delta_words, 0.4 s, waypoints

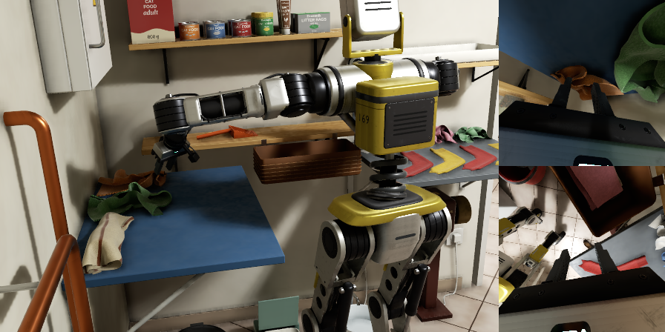R 346 426 1701, 0 100 0, 20 0 98, 48. L -308 511 1563, -40 80 43, -70 4 -72, 37. Base. Camera 588, -2 31 95, 100 5 0

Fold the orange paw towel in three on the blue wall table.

L left 6 down 9 near 1 cw 7 tipleft 3 B500500500
